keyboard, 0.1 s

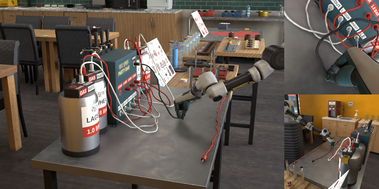R 182 608 1601, -3 99 17, -94 -9 34, 0, tips 15 40 126, 16 56 127, 6 45 63, -10 43 56, -22 42 51. Base. Camera 630, 0 30 95, 100 0 0

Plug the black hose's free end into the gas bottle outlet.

> thumb -1 -15 1 index -2 14 2 middle 0 0 4 ring 0 -1 3 little 0 -1 3
